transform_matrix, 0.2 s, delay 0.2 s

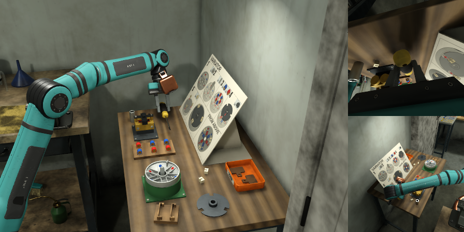R 634 588 44, 13 -54 -83, 97 24 0, 33. Camera 748 -791 826, -4 86 -51, 100 4 -2
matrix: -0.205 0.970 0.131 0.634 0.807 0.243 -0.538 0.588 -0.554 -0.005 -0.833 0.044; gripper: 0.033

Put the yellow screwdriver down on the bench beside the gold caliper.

matrix: -0.210 0.968 0.139 0.635 0.798 0.252 -0.547 0.587 -0.564 -0.004 -0.825 0.022; gripper: 0.023
